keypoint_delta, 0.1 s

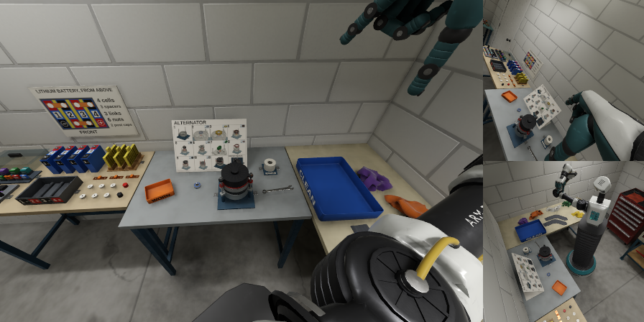R 188 52 268, -23 93 27, -55 -36 75, 72, tips 15 -12 123, 15 105 124, 6 43 74, -10 40 66, -21 39 60. Base. Head -37 41. Camera 734, 0 66 75, 100 0 0

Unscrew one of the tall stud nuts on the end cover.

R489495524494500497493494505t500500500i500500500m500500500r500500499l500500500 B500500500
